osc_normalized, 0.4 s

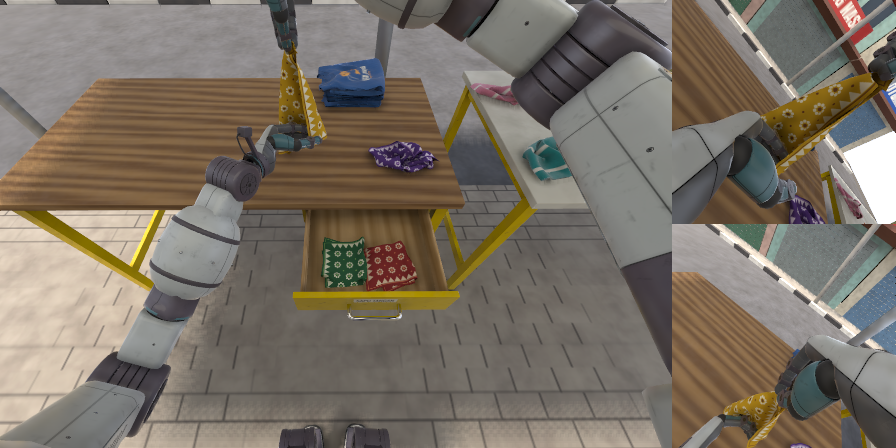R 828 106 1164, -2 0 -100, 99 15 -2, 0, tips 22 54 151, 31 65 153, 6 66 153. L 786 67 955, 40 -90 -18, -88 -43 20, 30, tips 22 -32 153, 30 -83 155, 6 -83 155. Base. Head 0 56. Camera 197 0 1407, 56 0 -83, 0 -100 0

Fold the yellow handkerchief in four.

[0.000, 0.000, 0.000, 0.000, 0.000, 0.000, 1.00, 0.000, 0.000, 0.000, 0.000, 0.000, 0.000, 0.000, 0.000, 0.000, 0.001, 0.006, 0.000, 0.000, 0.000, 0.000, 0.71, 0.001, -0.028, 0.000, 0.000, 0.036, 0.000, 0.000, 0.036, 0.000, 0.000, 0.000, 0.000, 0.000, 0.000]
